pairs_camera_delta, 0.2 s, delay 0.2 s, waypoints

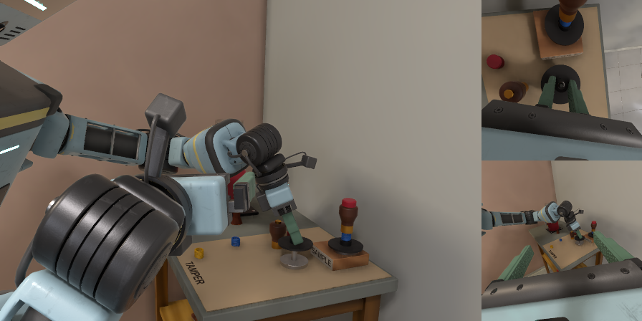R -50 27 492, 18 -13 98, 98 -4 -18, 110. L 115 156 908, 38 90 21, 1 22 -98, 23. Base. Camera 416, 2 -97 -22

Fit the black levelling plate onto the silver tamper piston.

R: position x=+0 y=+0 z=+0 | L: position x=+0 y=+9 z=+2 rotation rx=+0.0 ry=+0.2 rz=+0.2 grip=-10 | base forward=+0 left=+0 turn_left=+0.0
